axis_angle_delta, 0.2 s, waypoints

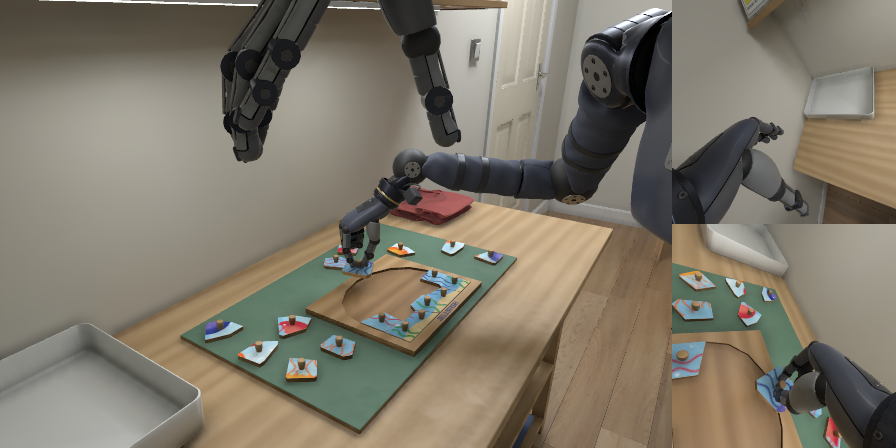R 396 -500 80, 0 -1 -100, 100 -2 0, 1, tips 15 36 124, 16 59 125, 7 44 67, -10 41 60, -22 41 54. L 507 138 483, 0 0 -100, -100 0 0, 96, tips 15 12 123, 21 -106 124, 4 -106 125, -13 -107 122, -28 -104 102. Base. Camera 549 435 543, -10 -92 -37, -99 12 -1

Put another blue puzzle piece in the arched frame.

right position: -3.8 0.7 0.0; rotation: 0.00 0.00 1.00 19.5; gripper: 0.0; thumb: 0.1 0.7 -0.2; index: 0.1 -0.7 -0.2; middle: 0.0 0.0 0.0; ring: 0.0 0.0 0.0; little: 0.0 0.0 0.0
left position: 0.0 0.0 0.0; rotation: 0.60 -0.74 0.31 0.1
base: 0.0 0.0 0.0
